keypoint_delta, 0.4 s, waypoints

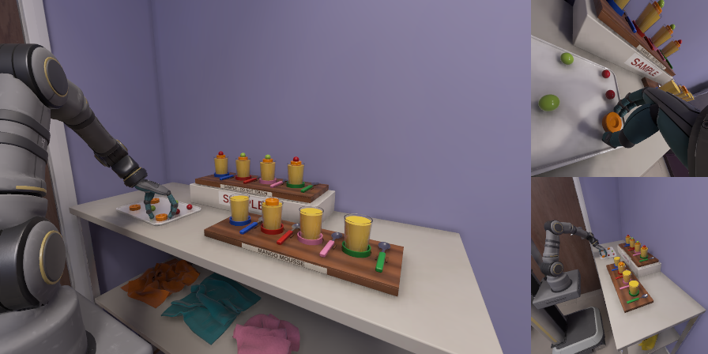R -312 263 693, 0 100 0, 97 0 23, 39, tips 13 14 104, 20 65 105, 6 65 105. Base. Camera 283, 0 21 98, 100 0 0

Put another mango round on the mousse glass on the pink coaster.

R500500500512500503488500497t500505500i500492500m500492500 B500500500
